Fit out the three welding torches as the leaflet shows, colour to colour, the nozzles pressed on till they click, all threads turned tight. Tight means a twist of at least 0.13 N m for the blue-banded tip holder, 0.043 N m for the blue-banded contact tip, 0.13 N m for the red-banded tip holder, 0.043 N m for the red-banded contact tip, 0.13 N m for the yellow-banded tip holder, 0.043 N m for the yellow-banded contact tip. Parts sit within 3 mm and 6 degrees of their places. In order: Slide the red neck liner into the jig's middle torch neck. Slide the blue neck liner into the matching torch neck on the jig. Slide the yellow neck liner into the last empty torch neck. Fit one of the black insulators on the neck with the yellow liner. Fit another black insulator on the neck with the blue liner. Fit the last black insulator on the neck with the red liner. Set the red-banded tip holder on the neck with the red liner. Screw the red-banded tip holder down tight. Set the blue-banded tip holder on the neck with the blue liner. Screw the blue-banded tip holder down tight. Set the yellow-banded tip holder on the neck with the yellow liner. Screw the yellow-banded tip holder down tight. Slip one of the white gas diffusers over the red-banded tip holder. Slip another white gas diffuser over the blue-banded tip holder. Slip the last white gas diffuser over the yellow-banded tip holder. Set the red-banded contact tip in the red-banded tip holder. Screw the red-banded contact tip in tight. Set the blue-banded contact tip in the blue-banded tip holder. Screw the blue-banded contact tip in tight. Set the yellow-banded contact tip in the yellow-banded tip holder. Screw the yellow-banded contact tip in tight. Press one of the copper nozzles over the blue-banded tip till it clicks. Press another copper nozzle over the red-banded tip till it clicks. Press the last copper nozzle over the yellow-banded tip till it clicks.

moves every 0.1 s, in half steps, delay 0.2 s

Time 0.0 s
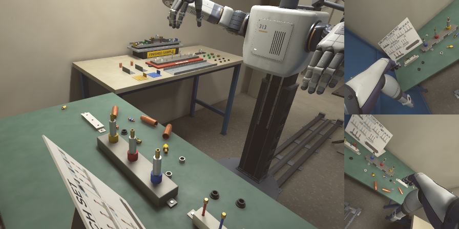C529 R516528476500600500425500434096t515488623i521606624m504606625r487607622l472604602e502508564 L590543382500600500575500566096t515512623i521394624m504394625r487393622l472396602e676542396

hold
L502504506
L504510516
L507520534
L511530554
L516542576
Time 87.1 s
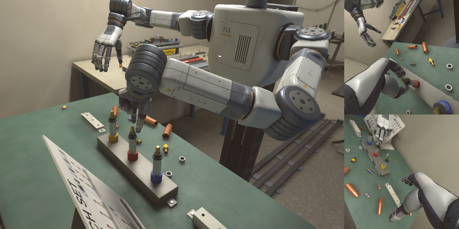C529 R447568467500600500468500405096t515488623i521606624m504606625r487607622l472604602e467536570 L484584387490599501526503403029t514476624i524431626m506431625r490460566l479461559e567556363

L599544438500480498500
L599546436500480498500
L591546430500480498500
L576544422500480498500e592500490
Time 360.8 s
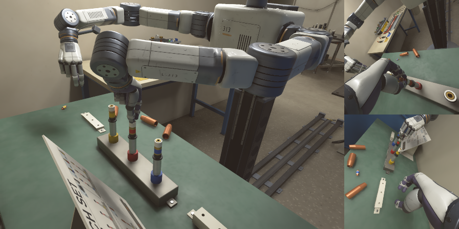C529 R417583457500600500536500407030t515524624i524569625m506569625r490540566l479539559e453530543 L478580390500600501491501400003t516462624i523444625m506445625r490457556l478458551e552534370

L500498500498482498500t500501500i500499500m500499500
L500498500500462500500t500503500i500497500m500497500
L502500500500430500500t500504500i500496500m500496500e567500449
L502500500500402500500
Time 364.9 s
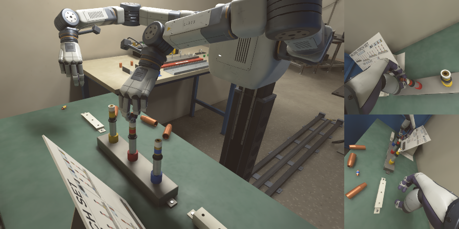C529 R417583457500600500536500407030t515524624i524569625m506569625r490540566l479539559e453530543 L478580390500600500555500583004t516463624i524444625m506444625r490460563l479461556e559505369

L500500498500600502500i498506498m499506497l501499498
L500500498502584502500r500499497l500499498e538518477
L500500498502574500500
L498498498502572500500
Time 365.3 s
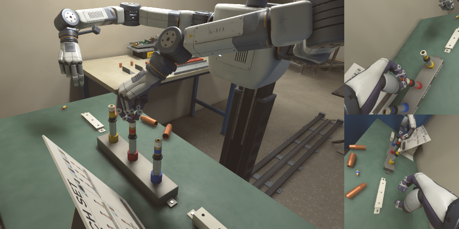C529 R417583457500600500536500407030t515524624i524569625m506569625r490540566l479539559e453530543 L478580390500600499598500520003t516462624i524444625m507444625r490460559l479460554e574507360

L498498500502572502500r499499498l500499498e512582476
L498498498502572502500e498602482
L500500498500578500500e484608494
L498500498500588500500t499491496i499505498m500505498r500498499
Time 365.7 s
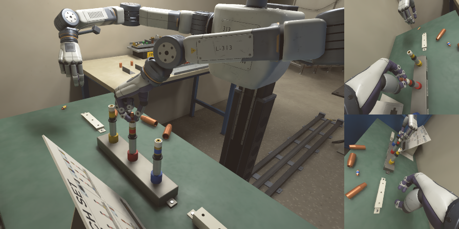C529 R417583457500600500536500407030t515524624i524569625m506569625r490540566l479539559e453530543 L478580390500600500595500469003t516462624i524444625m506444625r490459557l478459552e577517356

L498500498500600500500t499490496i499506498
L498500498500608500500
L498500500500610500500
L498500500500598500500
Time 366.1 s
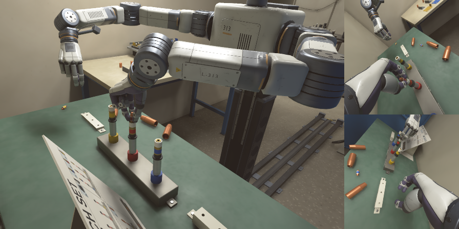C529 R417583457500600500536500407030t515524624i524569625m506569625r490540566l479539559e453530543 L478580390500600500561500421003t516462624i524444625m506444625r490457556l478458551e570534357

L498498500498578500500e423488558
L500498500498544500500
hold
hold
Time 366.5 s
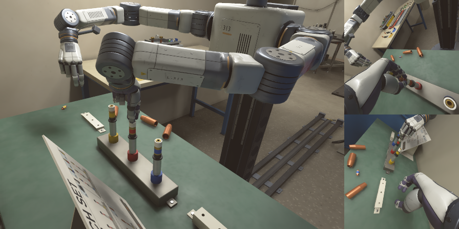C529 R417583457500600500536500407030t515524624i524569625m506569625r490540566l479539559e453530543 L478580390500600501498501400003t516462624i524444625m506445625r490457556l478458551e554536369

Lt498493498i499504499m500503499
hold
hold
Lt499497499i499502499m500502499
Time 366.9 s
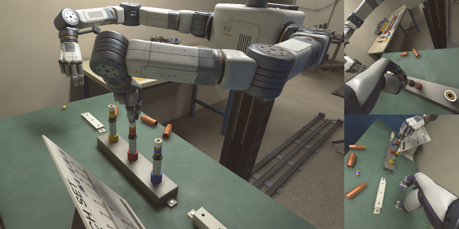C529 R417583457500600500536500407030t515524624i524569625m506569625r490540566l479539559e453530543 L478580390500600501491501400003t516462624i524445625m506445625r490457556l478458551e552535370

Lt501500500i500499500m500500499
L500500500498488500500t501502500i500497500m500498500
L500500500500470500500t500504500i500496500m500496500
L502500500500442500500
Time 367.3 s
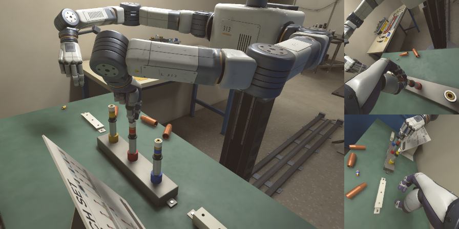C529 R417583457500600500536500407030t515524624i524569625m506569625r490540566l479539559e453530543 L478580390500600501491501400005t516463624i524444625m506444625r490457556l478458551e552535370

L502500498500412500500e579500442
L504500500500394500500i500498500m500498500r500502504l500501504
L504500500500388502500m500498500l500501503e591470446
L502500504502396502500r500501503e575452462
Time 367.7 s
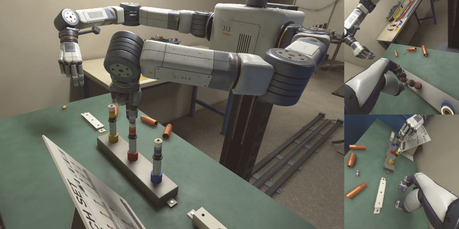C529 R417583457501600500536500407030t515524624i524569625m506569625r490540566l479539559e453530543 L478580390501600499528499404012t516467624i524440625m506440625r490457556l478458551e561536363

Re500504500 L500498504502408502500r500501506l501502503
L500500504502416502500t499501500r500501505l501502503e530442491
L502502502500420500500l501501503
L500498500500422500500r500500502e502460504
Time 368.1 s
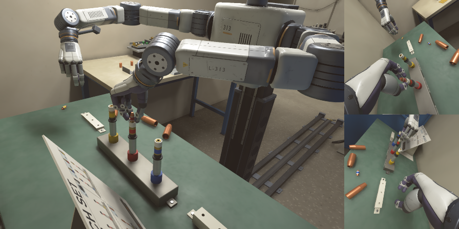C529 R417583457500600500536500407030t515524624i524569625m506569625r490540566l479539559e453530543 L478579390500600500585500447014t516467624i524439625m506438625r490459560l478460554e576527355

L500500502500422500500r500500502l500500502
L500502502500414500500
L498500502500406500500l500500502
L498500502500400500500
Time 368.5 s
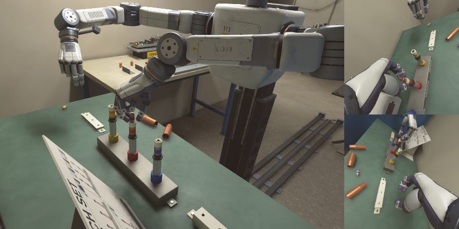C529 R417583457500600500536500407030t515524624i524569625m506569625r490540566l479539559e453530543 L479580390501600500600499499015t515468624i524439625m506438625r490460565l479461557e577519355

L496500500500390500500
L496498500498384500500
L498500502498384498500e411494562
L498500502500384498500
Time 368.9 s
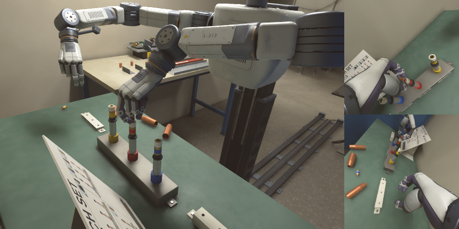C529 R417583457500600500536500407030t515524624i524569625m506569625r490540566l479539559e453530543 L478580390500600501577500564015t515468624i524439625m506438625r490460566l479461559e567516361

L498500502500384498500
L500502502500394498500e429512565
L502502502500410496500e443492563
L500500500500436498500e463486547
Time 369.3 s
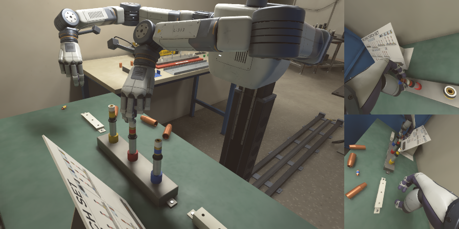C529 R417583457500600500536500407030t515524624i524569625m506569625r490540566l479539559e453530543 L478579390498600500508500600015t515468624i524439625m506438625r490460566l479461559e551518373

L500498502500466498500
hold
hold
hold
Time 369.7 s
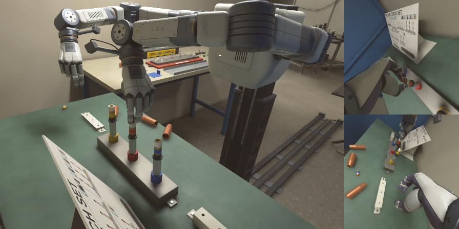C529 R417583457500600500536500407030t515524624i524569625m506569625r490540566l479539559e453530543 L478580390500600499461500592015t515468624i524439625m506438625r490460566l479461559e543516382

L500502500t500496500i500505500m500505500
L500502500500502500500
L500502500500504500500t500496500i500506500m500505500
L500500500500506500500t500496500i500506500m500505500
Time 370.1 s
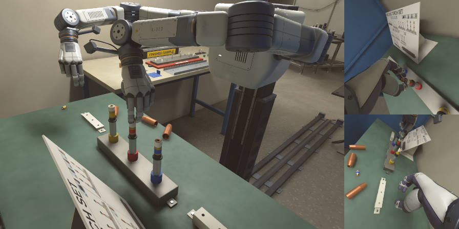C529 R417583457500600500536500407030t515524624i524569625m506569625r490540566l479539559e453530543 L478580390500600500461500592013t515468624i524439626m506439625r490460566l479461559e542516382

L500500500500516500500t500496500i500501500m500505500
L500500500500532500500t500499499i499502499m500501499
L500500500500558500500t501494498i499504498m500502498r500500499l500500499
L502500500500582502500t501492497i498506498m500503498r500500497l501500497e549474455
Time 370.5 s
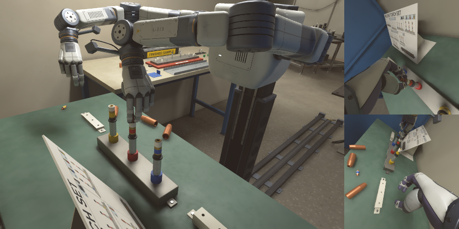C529 R417583457500600500536500407030t515524624i524569625m506569625r490540566l479539559e453530543 L478580390500600500466500594005t515464625i524444626m506445626r490460566l479461559e543516382

L502500500500600502500i499506498
L502500498502610500500t501491497m500504498r500500497e575482438
L502500498502616500500t500490497i499506498m500504498r500500497l501499497
L502498498500618500500t500489496m500505497e591500436
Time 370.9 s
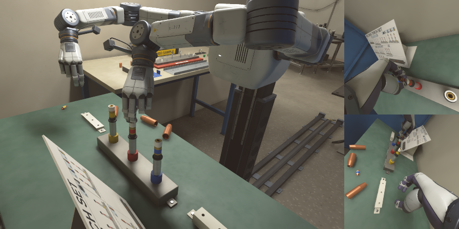C529 R417583457500600500536500407030t515524624i524569625m506569625r490540566l479539559e453530543 L478580390499600500518501598004t515463624i524445626m506445625r490460563l479461557e552512373

L502500500500618502500r500500497
L502500500500614502500i498507497r500500497l500500498e575504458
L500498498502602502500l500500498
L500498498502586500500
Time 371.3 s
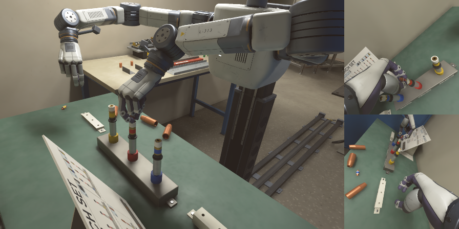C529 R417583457500600500536500407030t515524624i524569625m506569625r490540566l479539559e453530543 L478580390500600500584500554003t516462624i524445626m507445625r490460560l479460554e569512361

L500498498502576500500t500491497r500499498l500499499
L500498498502576502500
L498498500502576502500e504566488
L498498500500576500500r499499499l500499499e490590494
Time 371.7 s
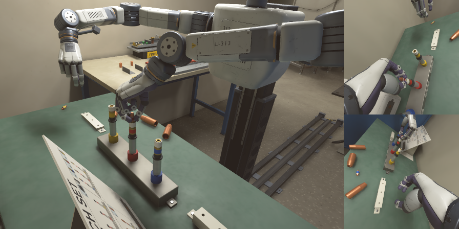C529 R417583457500600500536500407030t515524624i524569625m506569625r490540566l479539559e453530543 L478580390501600500600499492003t515462623i524445625m507444625r490460558l479460552e577516356

L500498498500584500500
L500498498500592500500
L498498498500600500500t500490497r500498499
L498498498500608500500
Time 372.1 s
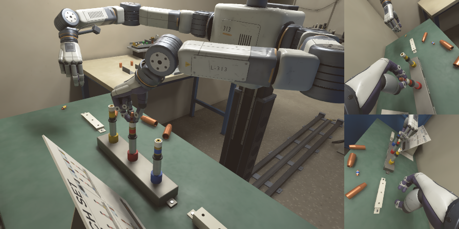C529 R417583457500600500536500407030t515524624i524569625m506569625r490540566l479539559e453530543 L478580390501600500581500441003t515462624i524445625m507444625r490459557l478459551e575531355

L498498500500608500500e403504562
L498498500500594500500
L500498500498566500500
L500498500498532500500
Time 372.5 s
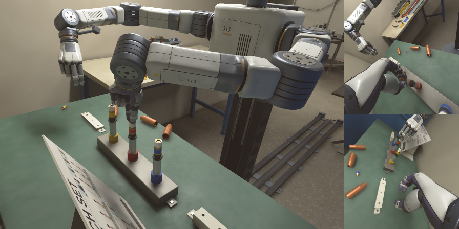C529 R417583457500600501536500407030t515524624i524569625m506569625r490540566l479539559e453530543 L478580390500600501521501402003t515462624i524445625m507444625r490457556l478458551e560536364

L500498500498510500500
hold
hold
hold
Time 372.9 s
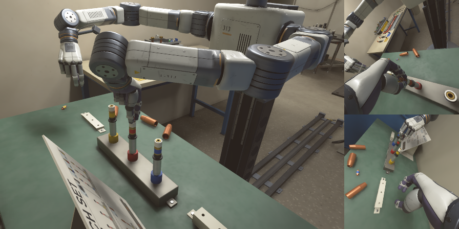C529 R417583457500600500536500407030t515524624i524569625m506569625r490540566l479539559e453530543 L478580390500600501491501400003t515463624i524445625m507445625r490457556l478458551e551536371

hold
hold
L500496498
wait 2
Lt500492497i499505498m499505498
L500498500500496500500t500497499i499502499m500502499
L500498500500482500500t500501500i500499500m500499500
L502498500500462500500t500503500i500497500m501497500e541498467
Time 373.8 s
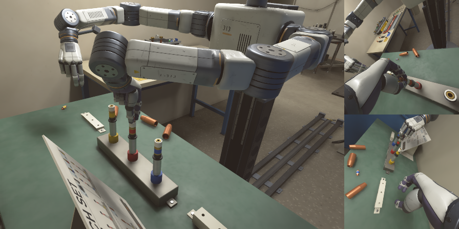C529 R417583457500600500536500407030t515524624i524569625m506569625r490540566l479539559e453530543 L478580390500600500491500400003t515462624i524444625m507444625r490457556l478458551e551536371

L502498500500428500500t500504500i500496500m500496500
L502498500500402500500
L504500500500390500500t500501500e595490442
Re500500500 L504500502500392502500t500501500i500498500m500498500r500501502l501502502e587462456
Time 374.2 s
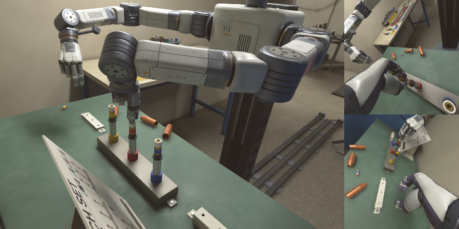C529 R417583457501600500536500407030t515524624i524569625m506569625r490540566l479539559e453530543 L478580390501600500518500402009t515465624i524441625m507441625r490457556l478458551e558535365

L502500502500400502500r500502506l500502505
L500502504502410502500t500501501i499499500r500502504l500501504e546444483
L498498502502418502500t500501501r500503504l500501503
L502500502500420500500r500502504l500500502
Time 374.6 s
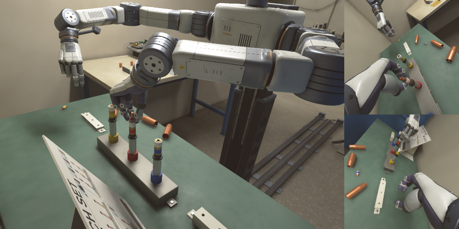C529 R418583457500600500536500407030t515524624i524569625m506569625r490540566l479539559e453530543 L478580389501600500580499440013t515467624i524439625m507439625r490458558l479460553e575530355

L502500502500420500500e498476504
L500500504500418500500l501500502
L498502502500410500500r500499502
L498500500500402500500l500500502
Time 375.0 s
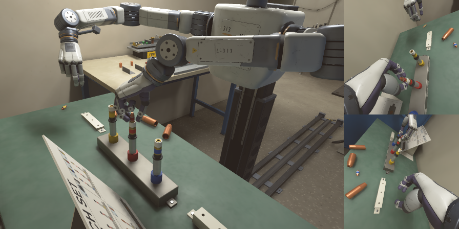C529 R417583457500600500536500407030t515524624i524569625m506569625r490540566l479539559e453530543 L479580390500600500600500492015t515468625i523438626m507438625r490461564l478460557e578520355

L498500502500394500500l500500502
L498500502500388500500e419486548
L498500502498386498500
L498502500498384498500e411498564
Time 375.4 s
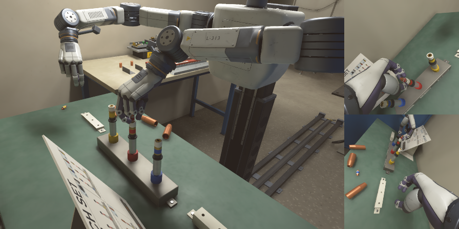C529 R417583457500600500536500407030t515524624i524569625m506569625r490540566l479539559e453530543 L478580390500600501583500556015t515468625i523438626m507438625r490460565l478461559e569518359

L498502502500384498500
L498502502500386498500e421514570
L500502502500400496500e435500567
L500500502500420496500e453490557
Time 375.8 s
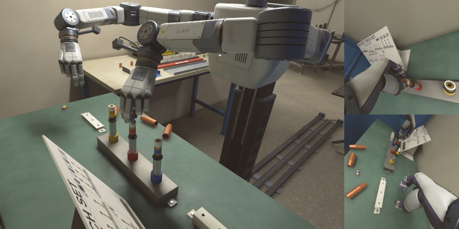C529 R417583457500600500536500407030t515524624i524569625m506569625r490540566l479539559e453530543 L478580390498600500518500598015t515468625i523438626m507438625r490460566l479461559e553518371

L500498502500452498500
hold
L502502500
L502502498500500500500
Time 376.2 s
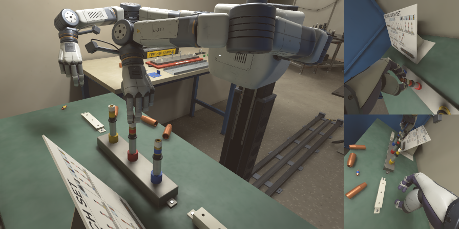C529 R417583457500600500536500407030t515524624i524569625m506569625r490540566l479539559e453530543 L477580390500600499463500593015t515468625i523438626m507438625r490460566l479461559e543517382

L500500500
Lt500494500i500505500m500505500
hold
Lt500494500i500506500m499505500
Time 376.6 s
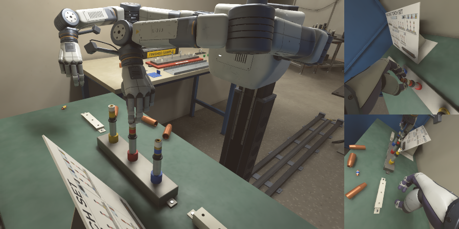C529 R417583457500600500536500407030t515524624i524569625m506569625r490540566l479539559e453530543 L478580390500600499461500592015t515468625i523438626m507438625r490460566l479461559e543518382

L500500500500502500500t500499500i500506500m499505500
L500500500500504500500t500499499i500506500m500501500
L500502500500514500500t500493498i500502499m500502499
L500502500502524500500t501487496i499503498m500503498r500499498l500500498e514486488
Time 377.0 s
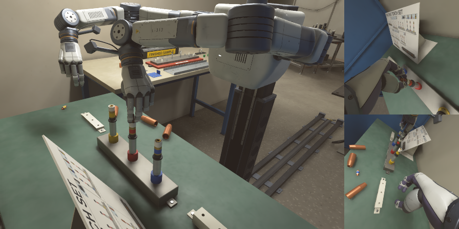C529 R417583457500600500536500407030t515524624i524569625m506569625r490540566l479539559e453530543 L478580390500600499462500592006t515464625i524444626m506443626r490460566l479461559e542518382

L502500500500544500500t501485495i499503497m500505497r500500497l501500497
L502500500500564500500i498505498
L502500498500582500500r500500497l501499497
L502500498500590500500t500487496i498507498m499507497r500500497e559480449
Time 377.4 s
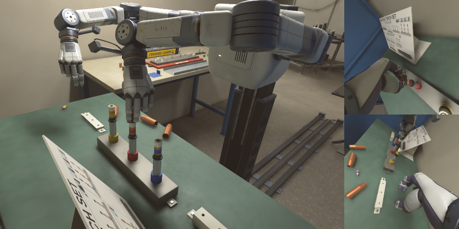C529 R417583457500600500536500407030t515524624i524569625m506569625r490540566l479539559e453530543 L478580391500600500478500598003t516462625i524445625m506444625r490459564l479461558e545515380

L502498498500594500500l500500498
L502498498500596500500r500500497l500500498
L502500498502598500500m500506497l500500498e575498446
L502500496502598502500
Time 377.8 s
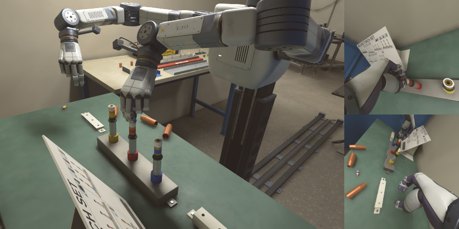C529 R417583457500600500536500407030t515524624i524569625m506569625r490540566l479539559e453530543 L478580391500600500537500593003t516462625i523445626m506444625r490460561l479460555e556512370

L502500496500596502500r500499498l500499498
L500500498500594502500
L500500498500588500500e548512475
L500500498502584500500r499499499l500499499e536504483
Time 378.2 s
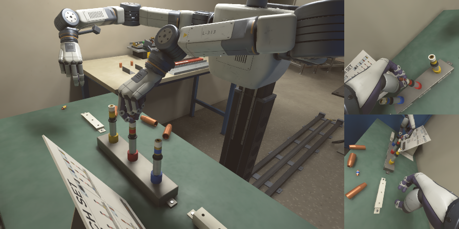C529 R417583457500600500536500407030t515524624i524569625m506569625r490540566l479539559e453530543 L478580390500600500588500548003t516462625i523444626m506444625r490460558l479460553e570513360

L498500498502580500500
L498500498502578502500
L498498498502578502500r500499499e498574490
L498500498500584502500e486586496
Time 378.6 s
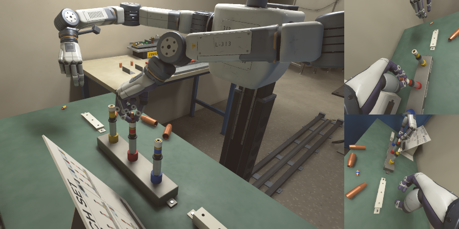C529 R417583457500600500536500407030t515524624i524569625m506569625r490540566l479539559e453530543 L478580390501600500600499496003t516461625i524444626m506443625r490459557l478458551e577516356

L498500498500588500500
L498500498500592500500
L496500498500594500500
L496500500500598500500
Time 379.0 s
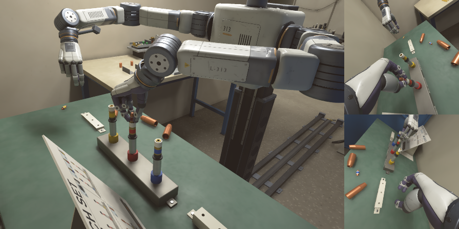C529 R417583457500600500536500407030t515524624i524569625m506569625r490540566l479539559e453530543 L478580390500600500578500437003t516462625i523445626m506443625r490458556l478458551e575530355

L498500500500596500500t498487495i499508497m500505498r500499500e413504554
L498500502500584500500
L498498502500568498500t495488495e433486553
L500498502498540498500
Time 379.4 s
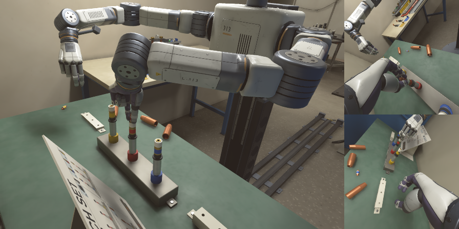C529 R417583457500600501536500407030t515524624i524569625m506569625r490540566l479539559e453530543 L478580389500600501523501403002t518461625i524444626m506445625r490457556l478458551e561536363

hold
L500498502498504500500t497487495i498506497
hold
hold
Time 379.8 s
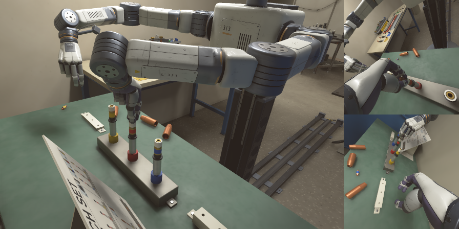C529 R417583457500600500536500407030t515524624i524569625m506569625r490540566l479539559e453530543 L478580389500600501491501400000t519461624i525444626m506446624r490457556l478458551e552534370

Lt497490496i498505498
L500498502500496498500t499496499i499502500m500501500
L502498502500484500500t500501500i500499500m500499500
L502498502500466500500t500503500i500497500m500497500
L502498500500438500500t499504500i500495500m500494500e561496453
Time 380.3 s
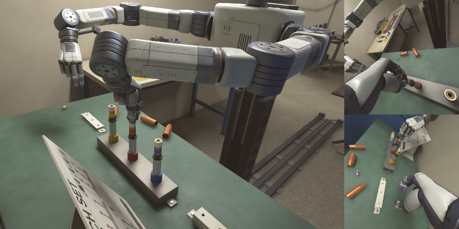C529 R417583457500600500536500407030t515524624i524569625m506569625r490540566l479539559e453530543 L478580389500600500492500400001t520461624i524443626m506446624r490457556l478458551e552534370

L502500500500412500500t497505500i500495500m500493501r500500503l500501501
L504500498500398500500t495505500i500497500r500500504l501502505
L504500500500398500500t496503500r500502504l500502504e585472454
L502498500500404502500r500503506l501502504
